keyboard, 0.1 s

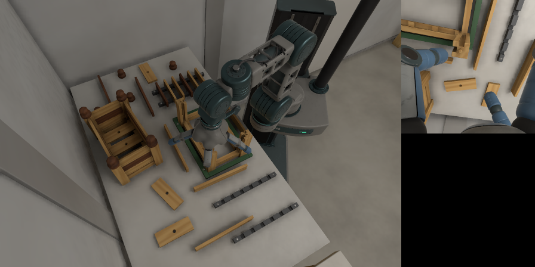R 34 747 389, 1 100 1, -12 1 -99, 86, tips 0 -52 158, 124 0 138, 0 52 158, -124 0 138. Base. Camera 979, 1 86 51, 100 -1 0

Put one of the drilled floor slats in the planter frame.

> a21 f12 s11 e5
